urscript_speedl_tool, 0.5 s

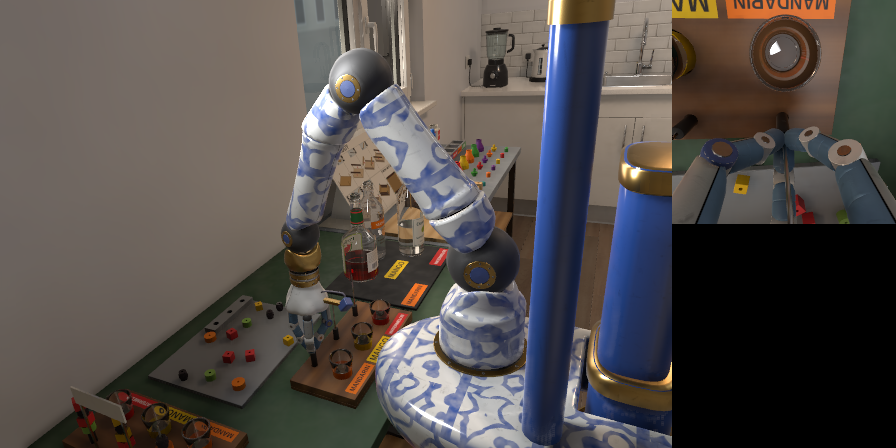R -112 631 848, -3 100 -5, -85 -5 -53, 0, tips 0 -8 146, 7 4 147, -6 4 146. Base. Camera 707, -4 39 92, 100 9 0

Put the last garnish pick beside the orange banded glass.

speedl(in_tool([0.000, -0.003, 0.024, 0.00, 0.00, 0.00]), a=5)
rq_move(255)
set_thumb([0.000, 0.000, 0.000])
set_index([-0.002, -0.002, -0.002])
set_middle([0.000, 0.000, 0.000])
set_base([0.000, 0.000, 0.000])
